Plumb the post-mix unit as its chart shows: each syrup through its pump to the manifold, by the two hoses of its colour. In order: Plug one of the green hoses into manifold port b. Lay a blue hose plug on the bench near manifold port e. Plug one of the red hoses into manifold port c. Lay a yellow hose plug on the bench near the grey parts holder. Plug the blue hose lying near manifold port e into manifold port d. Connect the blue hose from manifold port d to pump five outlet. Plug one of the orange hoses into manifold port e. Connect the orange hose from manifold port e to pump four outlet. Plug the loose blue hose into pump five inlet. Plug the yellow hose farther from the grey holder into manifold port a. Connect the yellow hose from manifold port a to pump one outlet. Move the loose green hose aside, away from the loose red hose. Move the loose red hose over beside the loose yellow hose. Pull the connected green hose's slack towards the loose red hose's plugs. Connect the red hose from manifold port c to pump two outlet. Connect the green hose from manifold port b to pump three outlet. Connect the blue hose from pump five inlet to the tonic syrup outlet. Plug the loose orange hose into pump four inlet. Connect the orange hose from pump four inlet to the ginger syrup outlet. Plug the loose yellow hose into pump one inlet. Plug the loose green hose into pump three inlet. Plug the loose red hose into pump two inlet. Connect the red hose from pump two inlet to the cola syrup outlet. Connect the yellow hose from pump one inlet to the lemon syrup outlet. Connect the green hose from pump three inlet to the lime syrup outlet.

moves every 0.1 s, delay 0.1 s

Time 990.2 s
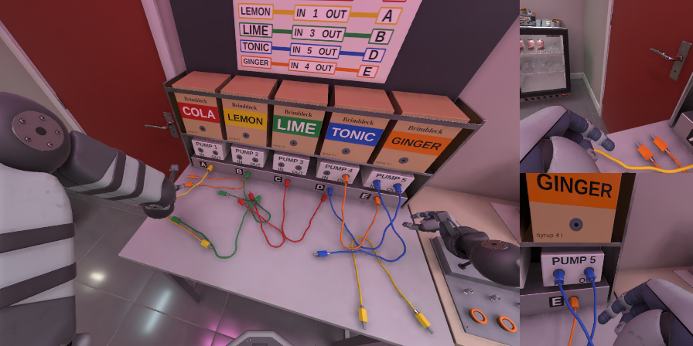C544 R603613319464577553583500556017t513519605i513559605m506536562r492534556e622594222 L428623359529563572596484476016t513481605i513440606m505464562r492466556e435527292 E500545

B492470499
B495481499
hold
hold
hold
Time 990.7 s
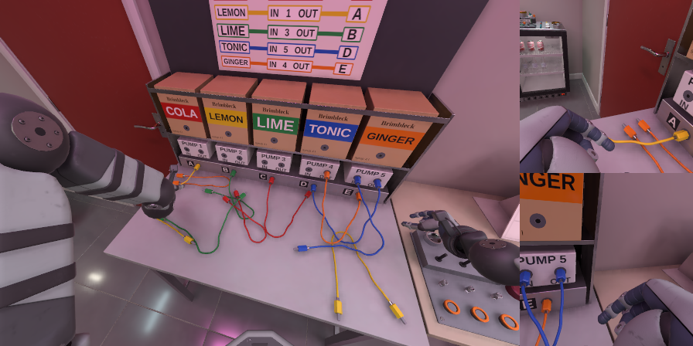C544 R600614320463576553583501556017t513519605i513559605m506536562r492534556e618593224 L426622359528563572596485476016t513481605i513440606m505464562r492466556e431527293 E500545

hold
hold
hold
hold
hold
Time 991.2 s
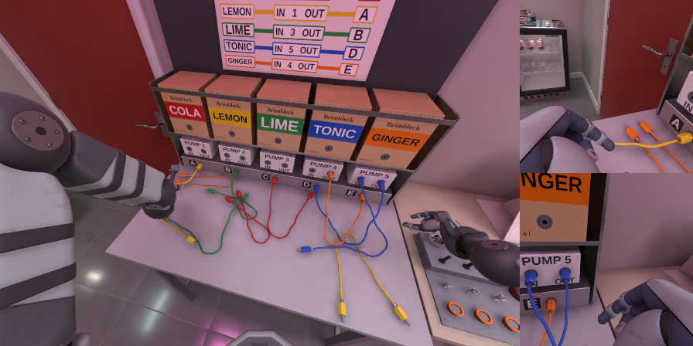C544 R602614320463577553583501556017t513519605i513559605m506536562r492534556e621594222 L428622359528563572596485476016t513481605i513440606m505464562r492466556e434527292 E500545

L496501500500500500500
hold
L499501497500503500500
L499504493500509500500
R500499498 L497507490499514499500
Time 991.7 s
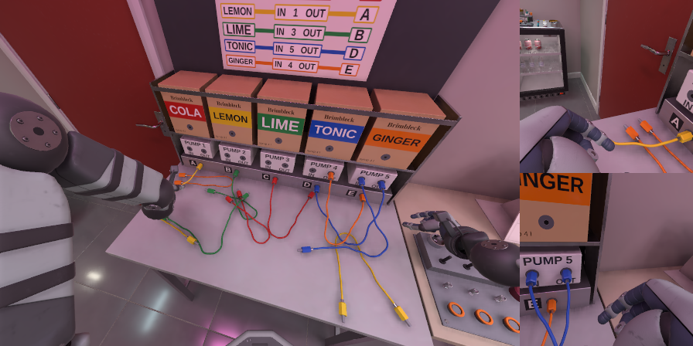C544 R602614320464577553583500556017t513519605i513559605m506536562r492534556e621594222 L428623358531564571595485472016t513481605i513440606m505464562r492466556e433527291 E500545

L494510488499518499500
L493510488499520499500
L494508488499521499500
L495507489499521500500
L496507489499521500500
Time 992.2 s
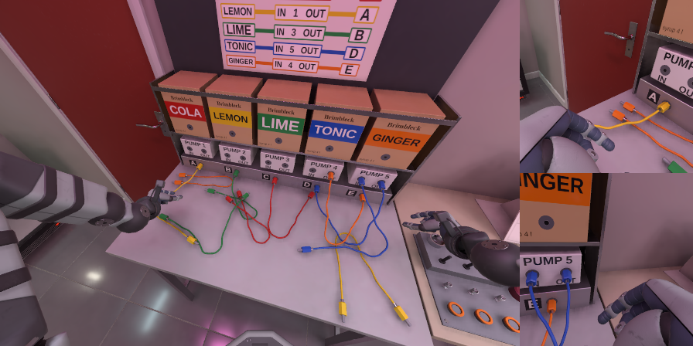C544 R602613320464577553583500556017t513519605i513559605m506536562r492534556e622594222 L427628353551564557582483446016t513481605i513440606m505464562r492466556e413529285 E500545

L497506489499522500500
L497506490500522500500
L496507490500522500500
L496507490499521500500
L497507490498521500500
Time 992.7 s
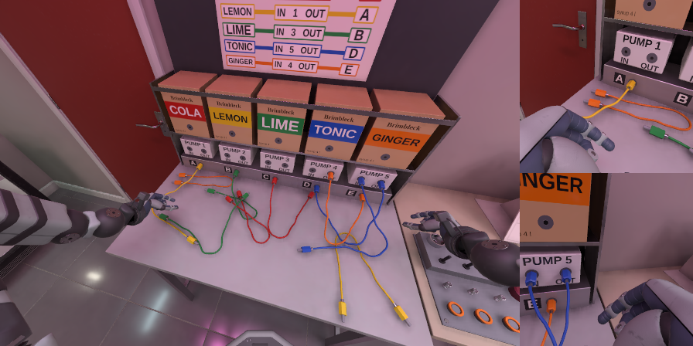C544 R602613320464577553583500556017t513519605i513559605m506536562r492534556e621594222 L425632347570565529551482416016t513481605i513440606m505464562r492466556e399536280 E500545

L498506491498521500500
L498506491499520500500
L498507491499520501500
L498507491499521501500
L498507491499521500500
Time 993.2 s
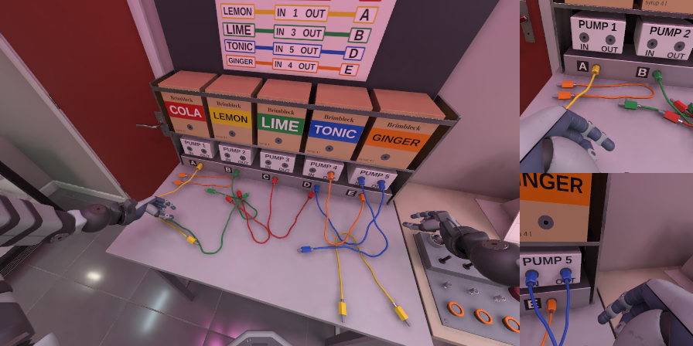C544 R602613320464577553583500556017t513519605i513559605m506536562r492534556e621594222 L424636341575566498516479403016t513481605i513440606m505464562r492466556e395542281 E500545

L498508491499521500500
L499508491499521501500
L499509491499521501500
L500511491499520501500
L500514492499520501500
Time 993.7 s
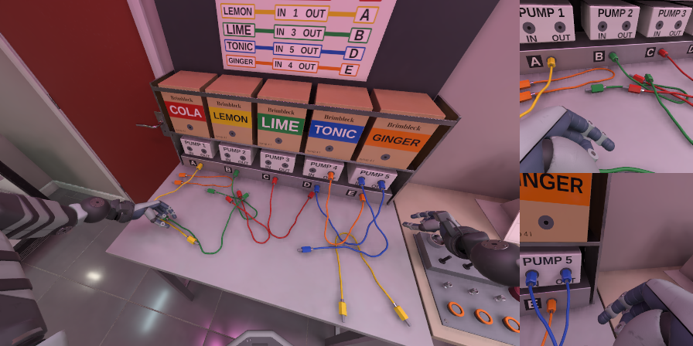C544 R602613320464577553583500556017t513519605i513559605m506536562r492534556e621594222 L423641336568566468478478405016t513481605i513440606m505464562r492466556e395551286 E500545

L500517493499521501500
L500518494500518501500
L500515495500513501500
L500509496500508500500
hold
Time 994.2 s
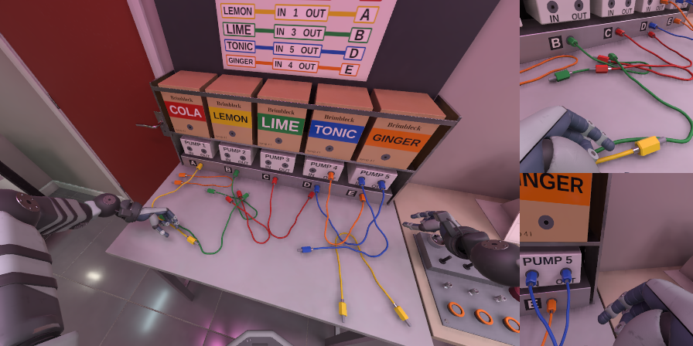C544 R602613320464577553583500556017t513519605i513559605m506536562r492534556e621594222 L423649332553567448450476417016t513481605i513440606m505464562r492466556e396563291 E500545

hold
hold
hold
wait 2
L501500500
hold
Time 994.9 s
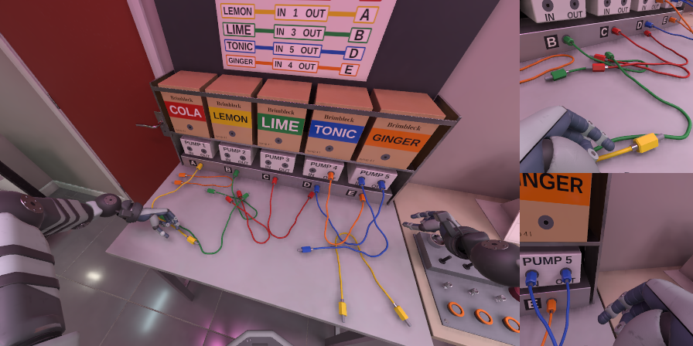C544 R602613320464577553583500556017t513519605i513559605m506536562r492534556e621594222 L423650332553567448449476418016t513481605i513440606m505464562r492466556e396565292 E500545

hold
hold
L505500497505500498500
L510500496510500495500
L514500495513500492500
L517501494515500491500
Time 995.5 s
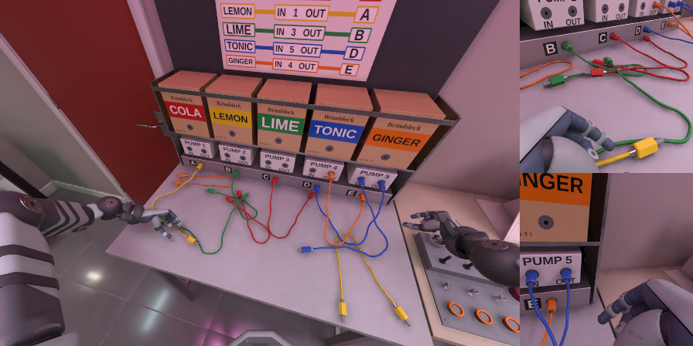C544 R602613320464577553583500556017t513519605i513559605m506536562r492534556e621594222 L425650332555568452448484416016t513481605i513440606m505464562r492466556e396565291 E500545

L518502494517500490500
L517503495517499491500
L513508495513499493500
L509512496508500495500
L504515498504500497500
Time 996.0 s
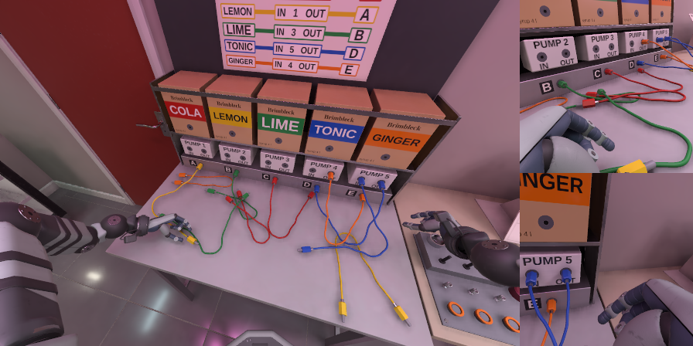C544 R602613320464577553583500556017t513519605i513559605m506536562r492534556e621594222 L435652330567569472448516416016t513481605i513440606m505464562r492466556e393571290 E500545

L501514499
L500511499
L500507498
L500504498
hold
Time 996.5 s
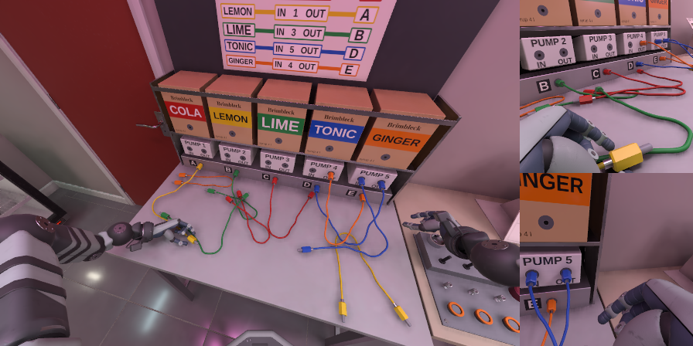C544 R602613320464577553583500556017t513519605i513559605m506536562r492534556e621594222 L436659330569568475449521417015t515479605i513440606m505464562r492466556e393578290 E500545

Lt496503500
hold
Lt495503500
Lt496499500i500504500
Lt497497500i500506500
Li500506500
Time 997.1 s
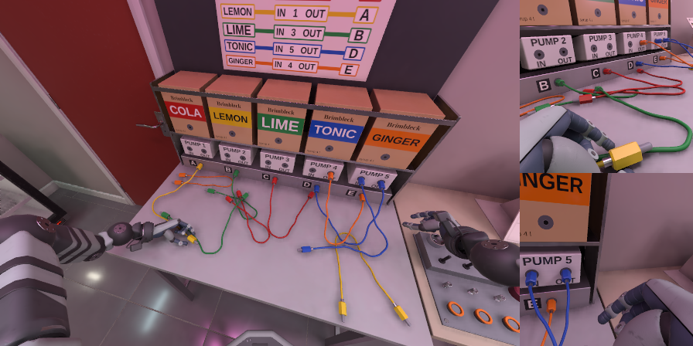C544 R602613320464577553583500556017t513519605i513559605m506536562r492534556e621594223 L435659330569568475449520416014t515479604i513442606m505464562r492466556e393579290 E500545

Lt497497500i500506500
Lt497497501i500505500
Lt497497499i501506498
Lt498483495i503519493m500500498r500500498
Lt500471488i506530486m500500497
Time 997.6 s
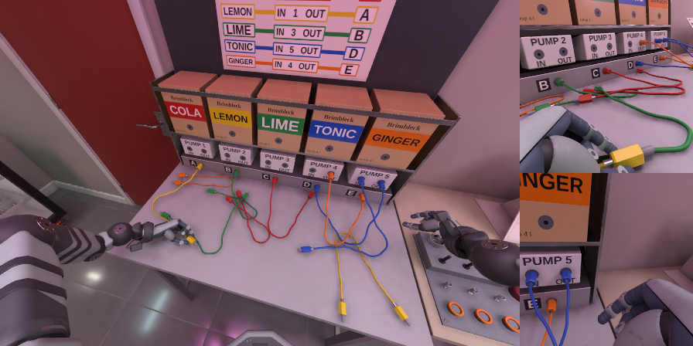C544 R602613320464577553583500556017t513519605i513559605m506536562r492534556e621594223 L436659330569568475449520416007t516476605i513448605m505463562r492466556e393579290 E500545

L500499499t501467485i507532483r500500497
L500495499m500500497
L500490499t501470486i506528484r500500498
L500486498t500477491i504521490m500500497r500500498
L500486498t499486495i503514495r500500498
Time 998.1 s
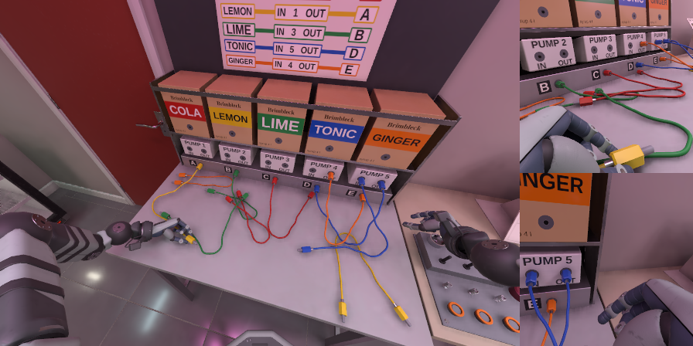C544 R602613320464577553583500556017t513519605i513559605m506536562r492534556e621594222 L436656330569568475449520416005t515475605i513451605m505463558r492466552e393576289 E500545

L500489499t498490497i501510497m500500497r500500498
L500493499500501500500t499491497i501508497r500500498
Lm500500498r500500498
L499499499t501491498m500500498r500499498
Lt502487497i502512496m500499498
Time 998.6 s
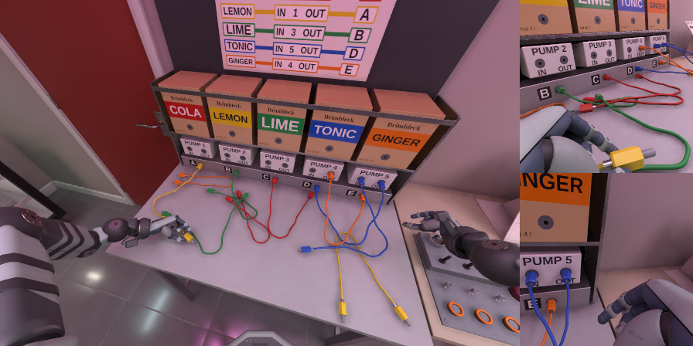C544 R602613320464577553583500556017t513519605i513559605m506536562r492534556e621594222 L436653330568568474448520417007t513476604i514450605m505463555r492466549e392572289 E500545

L500499499t502484495i502515494
L500498499t503483495r500499499
L500489499500498501500
L500477499499496501500
L500465501496492501500
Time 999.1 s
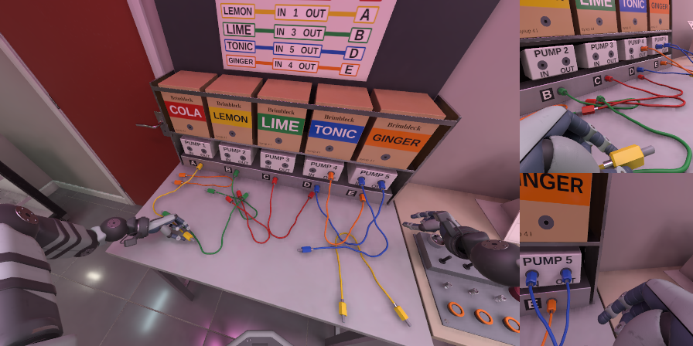C544 R602613320464577553583500556017t513519605i513559605m506536562r492534556e622594222 L436649330568569475450520416007t515476605i513450605m505462553r492464547e393570289 E500545

L499458503494487502500
L499459506492484502500t502483494i503516494r500499500
L499466510491482502500t502479493i504519492
L499473513490482502500t502476491i504522490
L499477513490482501500t501482494i503517493r500500499
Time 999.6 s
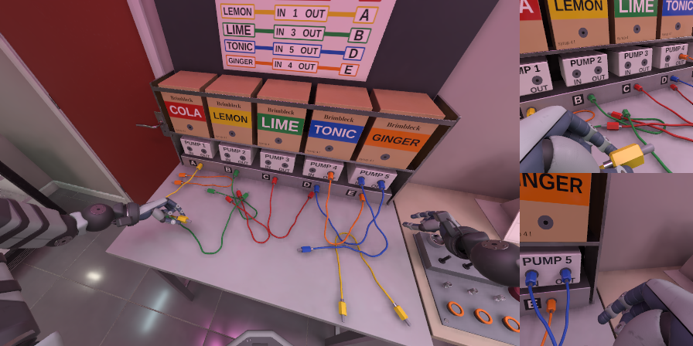C544 R602613320464577553583500556017t513519605i513559605m506536562r492534556e621594223 L435630334571569485474506404006t515475604i513450605m505462553r492464547e394547283 E500545

L499479513490482500500t501485495i503515495
L499480513491481499500
L499481514491481499500
L499481514491482499500
L499483515491481498500t501487496i501514494
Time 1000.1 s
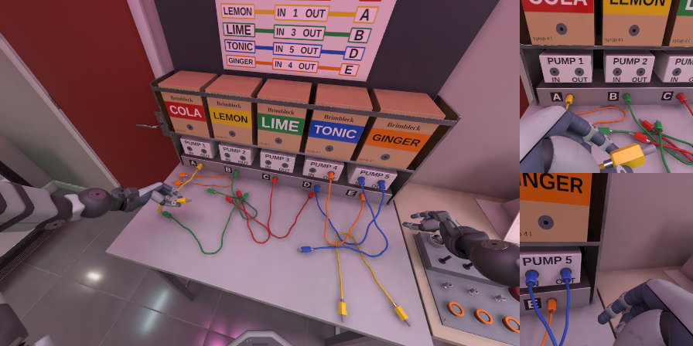C544 R602613320464577553583500556017t513519605i513559605m506536562r492534556e621594222 L435619343575567498509487401006t515475604i515449606m505462553r492464546e401532278 E500545

L499486516492481497500t502488497i501514495
L498489517493481497500i501513496
L498492519493480497500t502486496i502513495
L498496521494480498500t502487496
L498501523495480498500t501488497i501512496
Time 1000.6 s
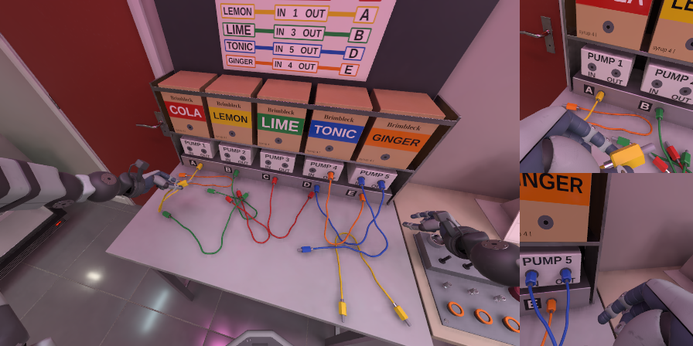C544 R602613320464577553583500556017t513519605i513559605m506536562r492534556e621594222 L434613353575564516542472413007t515476605i514450606m505462553r492464546e409524277 E500545

L498508526495479498500
L497514529496479499500t501487496i502512496
L497519531497479500500t501485495i502515494r500500501
L497523533497479501500t501484495i503516494
L496522536497479501500t501483494i503517493
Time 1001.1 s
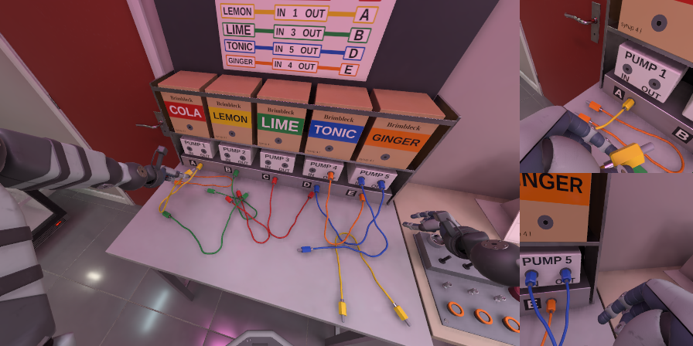C544 R602614320464577553583500556017t513519605i513559605m506536562r492534556e621594222 L433621370566565538570465438007t516475605i513450605m505462553r492464547e419527287 E500545

L496518539497479500500t502480493i504519492
L497511544497480500500t502478491i504522490
L497505548497482500500t502476491i505523489
L500504542498486500500
L504506531499491500500i505524488
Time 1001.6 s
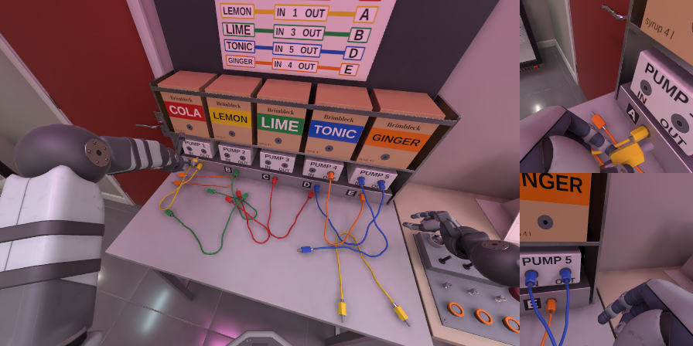C544 R602614320464577553583500556017t513519605i513559605m506536562r492534556e621594222 L431628394549568555587463468006t516475605i513450605m505462553r492464547e432542301 E500545

L505505521500495500500t501477491i504522490
L503503513t501480492i504520491
L501501506500499500500t500487496i502513495r500500499
Lt499491498i501509497
Lt499490497
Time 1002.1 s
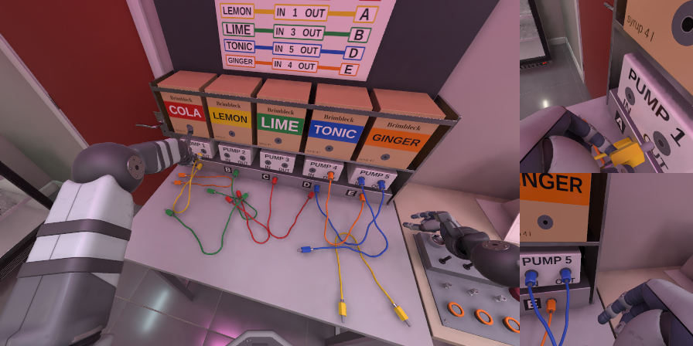C544 R602613319464577553583500556017t513519605i513559605m506536562r492534556e621594222 L433630403545569557589463475007t516476605i513450605m505462553r492464547e438553306 E500545

Li502510497
Lt500488497
Lt500486496i502513495
Lt501486496i502514495
L498499498
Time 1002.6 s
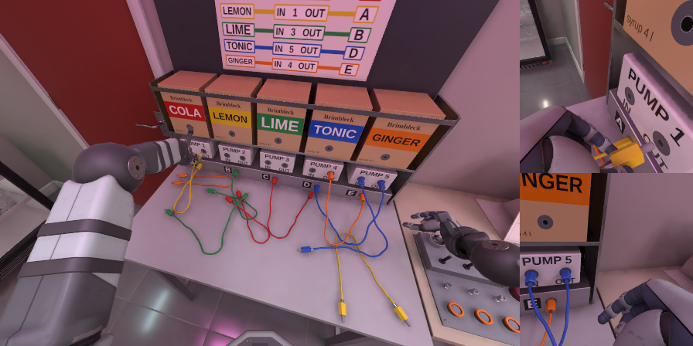C544 R602614319464577553583500556017t513519605i513559605m506536562r492534556e621594222 L433630403545569557589463475007t515476605i513450605m505462553r492464546e438553307 E500545

hold
hold
hold
L500499500499500504500
L501500501499500508500
L502501502498500511500
